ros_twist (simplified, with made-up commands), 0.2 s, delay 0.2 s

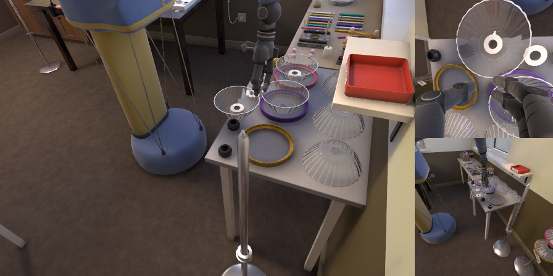R 765 -174 884, 2 -25 -97, -6 97 -25, 30, tips 0 -27 176, 15 25 178, -15 25 178. Base. Camera 1082 -972 1500, -42 56 -71, 85 51 -10

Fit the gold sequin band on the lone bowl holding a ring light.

twist: {linear: {x: 0.171, y: -0.083, z: -0.042}, angular: {x: 0.33, y: -0.03, z: -0.62}}
gripper: {position: 0.030}
thumb: {thumb_x: 0.000, thumb_y: 0.000, thumb_z: 0.000}
index: {index_x: 0.000, index_y: 0.000, index_z: 0.000}
middle: {middle_x: 0.000, middle_y: 0.000, middle_z: 0.000}
cmd_vel: {linear: {x: 0.000, y: 0.000}, angular: {z: 0.00}}
